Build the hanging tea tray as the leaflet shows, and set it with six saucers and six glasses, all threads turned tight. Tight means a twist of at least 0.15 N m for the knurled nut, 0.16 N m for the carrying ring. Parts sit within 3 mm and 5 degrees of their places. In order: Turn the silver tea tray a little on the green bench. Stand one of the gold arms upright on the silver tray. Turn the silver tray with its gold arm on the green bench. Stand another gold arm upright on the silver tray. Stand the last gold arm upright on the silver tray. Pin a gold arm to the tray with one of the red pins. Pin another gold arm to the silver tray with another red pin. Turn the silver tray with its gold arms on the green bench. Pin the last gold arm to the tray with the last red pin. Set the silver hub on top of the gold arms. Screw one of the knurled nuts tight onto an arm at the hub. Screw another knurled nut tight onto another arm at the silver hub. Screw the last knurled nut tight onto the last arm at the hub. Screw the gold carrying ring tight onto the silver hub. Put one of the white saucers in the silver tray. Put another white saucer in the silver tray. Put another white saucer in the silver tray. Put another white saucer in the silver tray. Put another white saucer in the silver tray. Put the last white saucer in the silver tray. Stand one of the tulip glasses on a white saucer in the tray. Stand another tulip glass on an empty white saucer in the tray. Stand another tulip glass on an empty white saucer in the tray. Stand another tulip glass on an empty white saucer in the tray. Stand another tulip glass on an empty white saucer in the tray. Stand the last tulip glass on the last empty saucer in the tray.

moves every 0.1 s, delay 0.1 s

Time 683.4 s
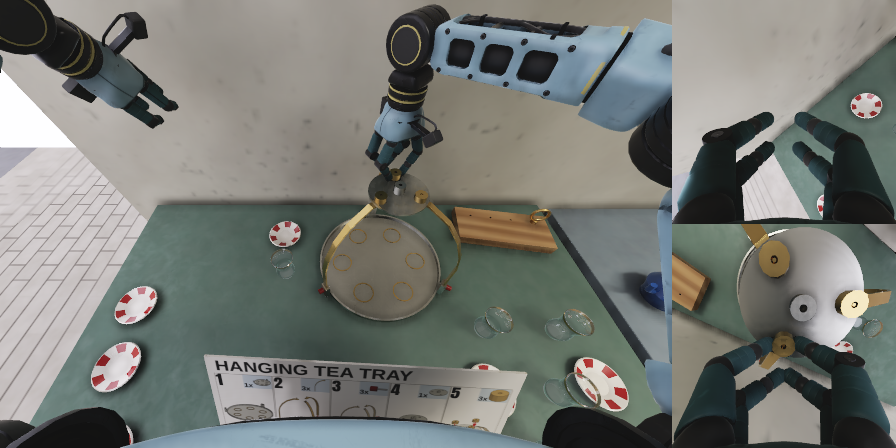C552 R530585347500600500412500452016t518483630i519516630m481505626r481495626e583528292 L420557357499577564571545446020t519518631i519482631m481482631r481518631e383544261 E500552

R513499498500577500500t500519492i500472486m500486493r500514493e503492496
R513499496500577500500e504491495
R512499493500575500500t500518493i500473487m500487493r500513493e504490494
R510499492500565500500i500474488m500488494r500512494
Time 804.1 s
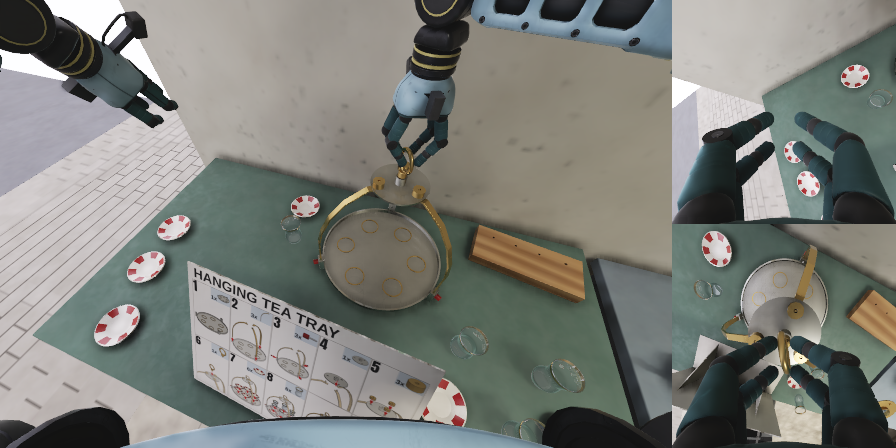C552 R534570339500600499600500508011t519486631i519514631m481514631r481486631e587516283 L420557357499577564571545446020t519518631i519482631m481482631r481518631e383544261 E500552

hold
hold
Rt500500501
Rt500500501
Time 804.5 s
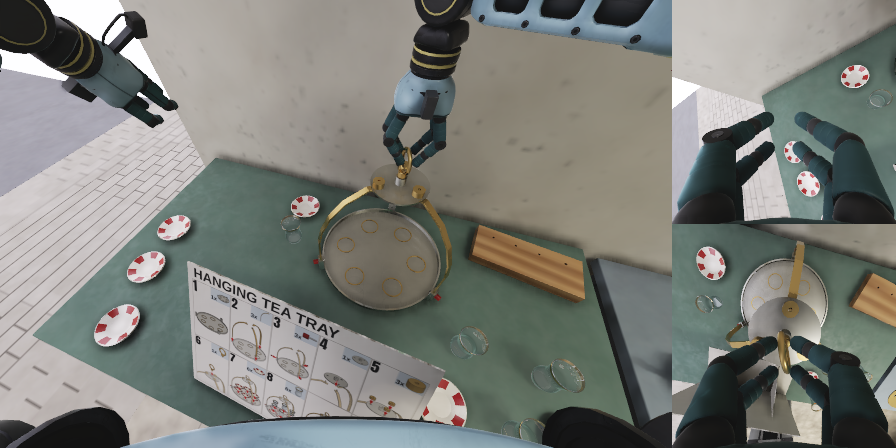C552 R534570339500600499600500491012t519486631i519514631m481514631r481486631e587515283 L420557357499577564571545446020t519518631i519482631m481482631r481518631e383544261 E500552

hold
R501500498
R501499498501497500500
R501498498501493500500
R500494499500490500500
R500488499500489500500
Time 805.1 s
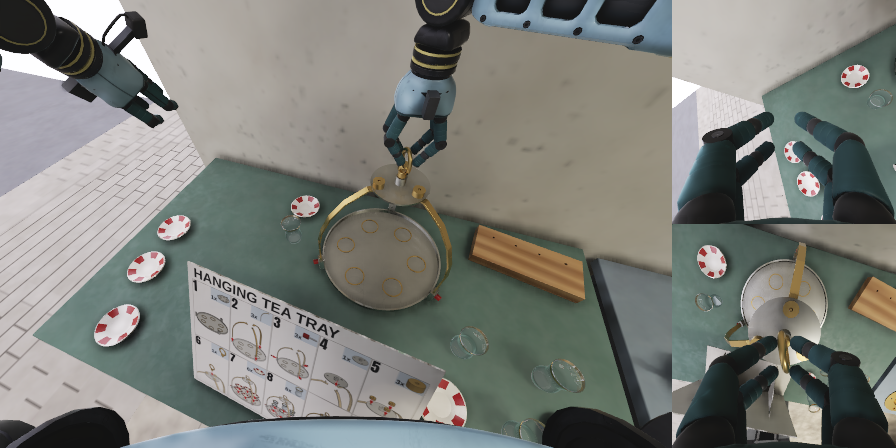C552 R534570339500600500600500494012t519486631i519514631m481514631r481486631e587515283 L420557357499577564571545446020t519518631i519482631m481482631r481518631e383544261 E500552

R500484499500484500500
R501483499500474500500m500501501
R501486499500460500500m500502501e498501502
R501491499500446500500e499504504
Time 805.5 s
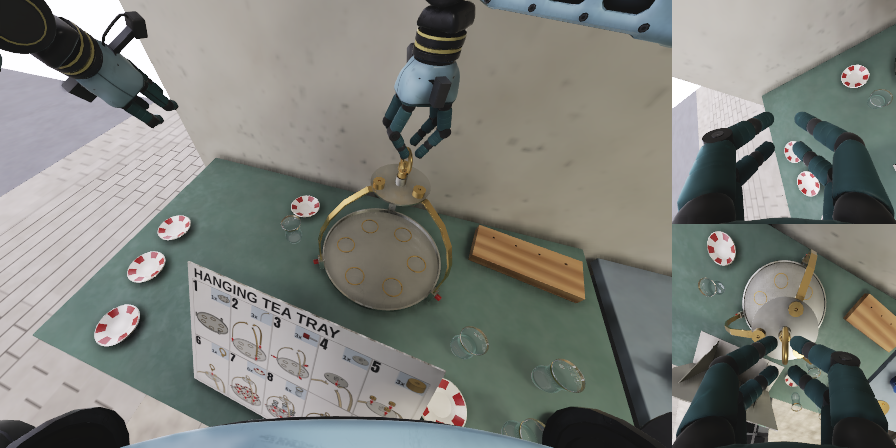C552 R534566339500600500599500511012t519486631i519514631m481512630r481486631e587515283 L420557357499577564571545446020t519518631i519482631m481482631r481518631e383544261 E500552

R501496499500436500500e501507505
R501498499500431500500m500501500e502510506
R501499499500429500500
R501500499500428500500
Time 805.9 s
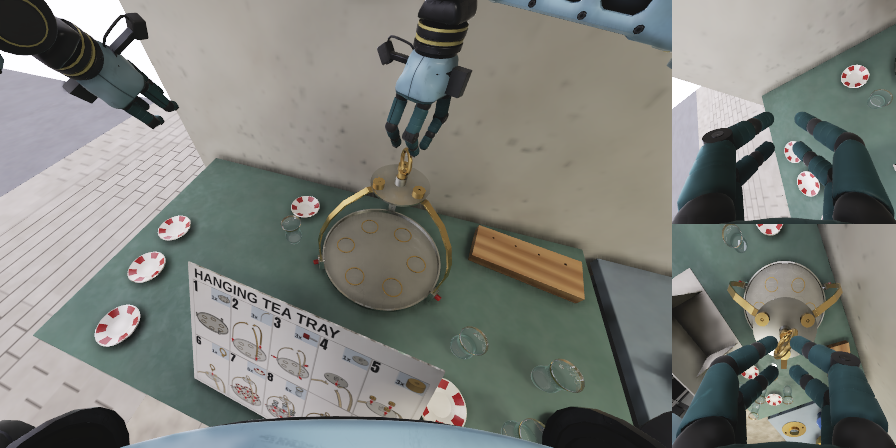C552 R534564339500600500572500569012t519486631i519514631m481514631r481486631e587517284 L420558357499577564571545446020t519518631i519482631m481482631r481518631e383544261 E500552

R501500498500427500500e502510505
R501500498500426500500
R501500498500425500500
R501499499500425500500e500509504
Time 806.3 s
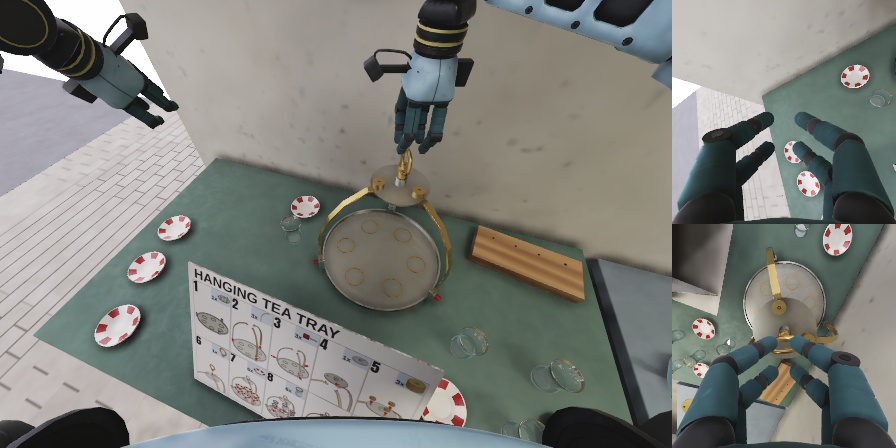C552 R534564339500600500488500599012t519486631i519514631m481514631r481486631e588520286 L420558357499577564571545446020t519518631i519482631m481482631r481518631e383544261 E500552

R501500499500425500500
R501499499500426500500
R501500499500428500500e500508504
R501500499500431500500
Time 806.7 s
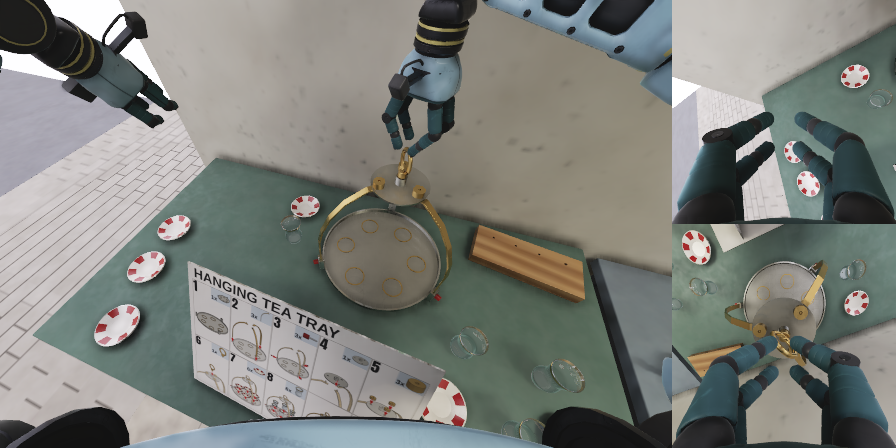C552 R534563339500600500418500558012t519486631i519514631m481514631r481486631e589523287 L420557357499577564571545446020t519518631i519482631m481482631r481518631e383544261 E500552

R501502499500443500500
R501504498500460500500
R501509499500477500500
R501514499
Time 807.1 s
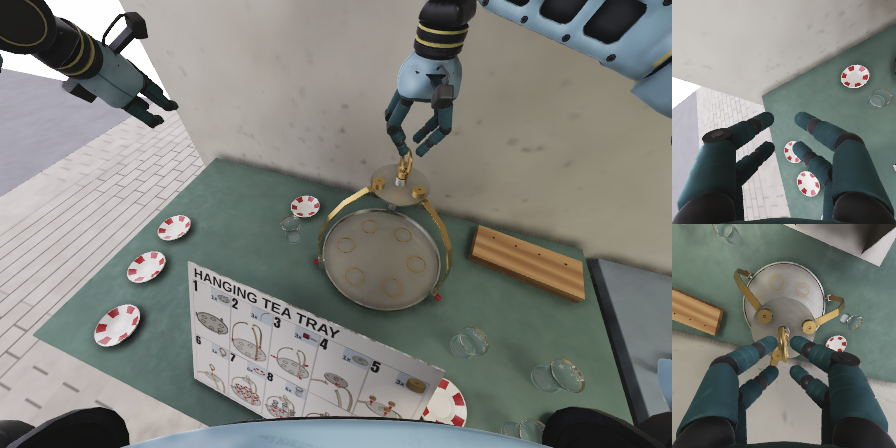C552 R534564339500600500400500505012t519486631i519514631m481514631r481486631e589526288 L420557357499577564571545446020t519518631i519482631m481482631r481518631e383544261 E500552

R501516499500498500500
R501514498500505500500e502503500
R501511498500517500500
R501506499500535500500
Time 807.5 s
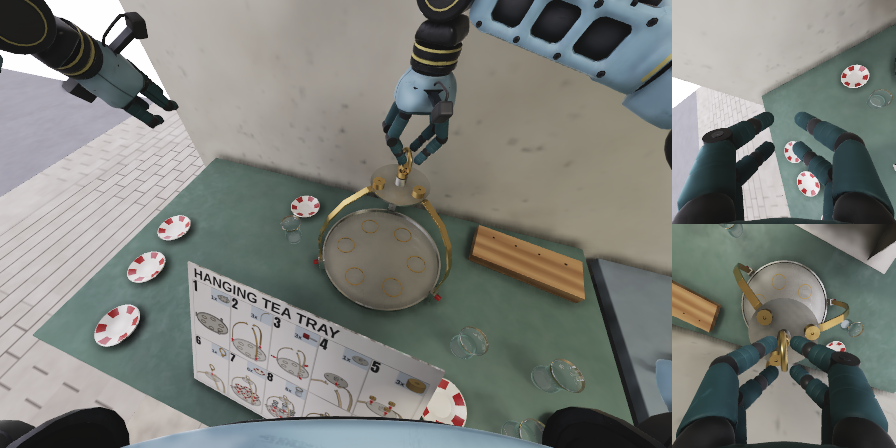C552 R534569339500600500400500499012t519486631i519514631m481514631r481486631e590528289 L420557357499577564571545446020t519518631i519482631m481482631r481518631e383544261 E500552

R501502499500551500500e498495499
R500500499500564500500
R500500499500570500500
R501500499500573500500e498492497
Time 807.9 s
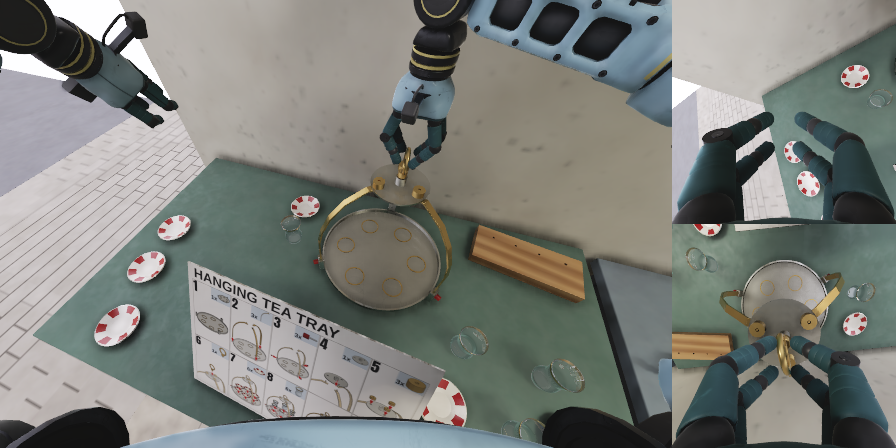C552 R534570339501600500415501552012t519485632i519514631m481515631r481486631e590527288 L420557357499577564571545446020t519518631i519482631m481482631r481518631e383544261 E500552

R501500499500574500500t500501499
R501499499500575500500
R501500499501575500500m500498499e498490496
R501499498501575500500
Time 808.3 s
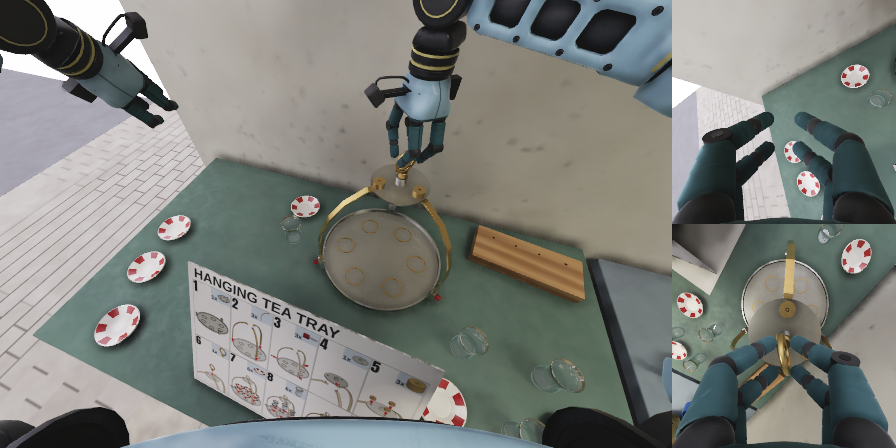C552 R534570339501600499481501598012t519485631i519514631m481516632r481486631e590524287 L420557357499577564571545446020t519518631i519482631m481482631r481518631e383544261 E500552

R501499498501575500500
R501499498500575501500e497490496
R501500498500574501500m500497499
R501499498500572500500m500496499
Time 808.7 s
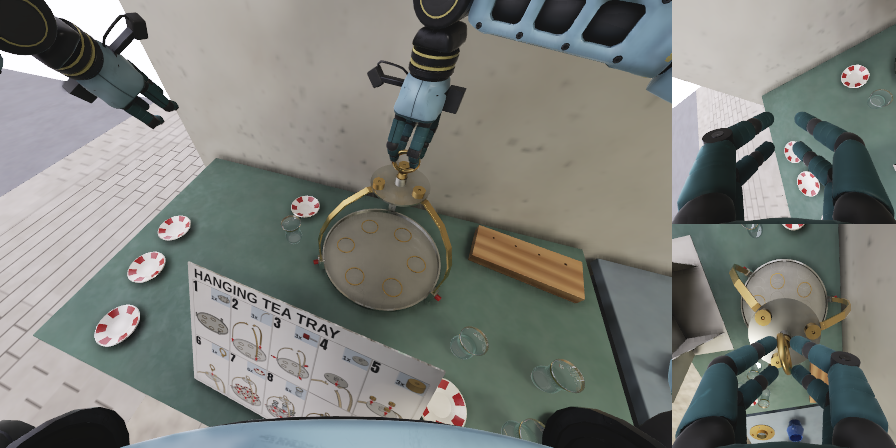C552 R534570339500600499560500580012t519486631i519514631m481516631r481486631e589521286 L420558357499577564571545446020t519518631i519482631m481482631r481518631e383544261 E500552

R501499498500566500500e495490496
R501499499500559500500m500496499
R501500499500548500500m500496499
R501499499500537500500m500496499
